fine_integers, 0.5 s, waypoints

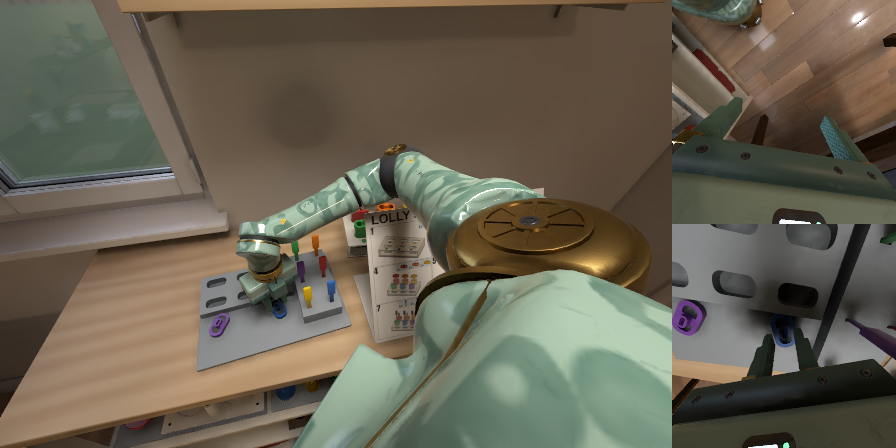R 420 -264 845, 1 0 -100, -25 -97 0, 28. L 323 430 799, 0 0 -100, 0 100 0, 110. Base. Head -54 43. Camera 102 -67 1416, 43 -60 -68, -81 -58 0
41962,-26424,84506,31148,-3962,109,2762,32321,43024,79859,11,-31406,-4,11000,0,0,0,-9464,7457

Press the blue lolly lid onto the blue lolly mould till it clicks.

41962,-26424,83106,31147,-3905,151,2762,32275,43072,79937,3,-31407,-16,11000,-3,-4,-4,-9452,7460
